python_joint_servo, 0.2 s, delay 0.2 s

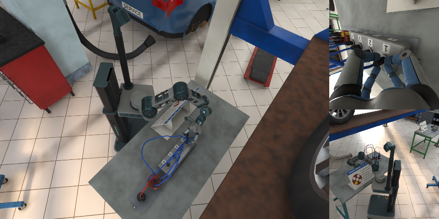R joints 53 -61 43 95 61 56 -55, 464 -285 80, -37 -54 -75, 86 9 -49, 19, tips 0 -26 155, 14 0 150, 0 11 149, -28 0 156. Torso joints 585. Base. Camera 263 -809 1363, 1 52 -86, 100 6 4
arm.servo_j([0.923, -1.058, 0.746, 1.665, 1.073, 0.984, -0.960])
arm.gripper.move(0.019)
arm.move_thumb(0.000, -0.026, 0.155)
arm.move_index(0.014, 0.000, 0.150)
arm.move_middle(0.000, 0.011, 0.149)
arm.move_ring(-0.028, 0.000, 0.156)
torso.move(0.585)
base.move(0.000, 0.000, 0.000)

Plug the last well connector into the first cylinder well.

arm.servo_j([0.998, -1.102, 0.653, 1.680, 0.965, 1.014, -0.891])
arm.move_index(0.013, 0.000, 0.150)
arm.move_middle(0.000, 0.012, 0.149)
arm.move_ring(-0.027, 0.000, 0.156)
